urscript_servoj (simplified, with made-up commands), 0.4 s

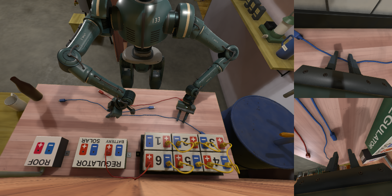R joints 87 18 -115 91 72 -99 -15, 462 -182 99, 9 -60 -79, 100 5 7, 31. L joints 40 67 -79 111 20 -35 58, 457 272 18, 62 -19 -76, -29 -96 0, 31. Torso joints 484. Base. Camera 767 7 836, -49 4 -87, -2 100 6
right: servoj([1.5263, 0.3184, -2.0147, 1.5818, 1.2596, -1.7197, -0.2675])
right: rq_move(184)
left: servoj([0.6935, 1.1617, -1.3793, 1.9396, 0.3420, -0.6181, 1.0196])
left: rq_move(184)
set_torso([0.484])
set_base([0.000, 0.000, 0.0000])

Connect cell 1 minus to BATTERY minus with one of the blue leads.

right: servoj([1.4814, 0.2476, -2.0911, 1.5691, 1.2370, -1.7615, -0.2857])
left: servoj([0.5850, 1.2356, -1.3606, 2.0582, 0.2019, -0.6407, 1.1364])
